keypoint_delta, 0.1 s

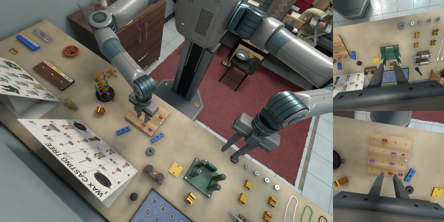R -26 754 350, -2 100 -2, 81 1 -59, 35. L 312 576 146, -15 97 -21, 81 0 -58, 35. Base. Camera 1696, 11 88 46, 99 -12 0

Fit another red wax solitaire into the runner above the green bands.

R506542490501500497501499498 L499500500 B500500500
